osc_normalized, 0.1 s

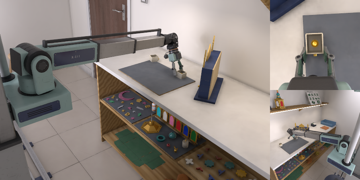R 973 36 31, 0 -42 -91, -100 0 0, 45. Base. Camera -218 -1088 801, 52 70 -49, 81 -59 1

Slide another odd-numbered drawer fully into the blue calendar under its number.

[0.000, 0.001, 0.050, 0.000, 0.000, 0.000, 0.18, 0.000, 0.000, 0.000]
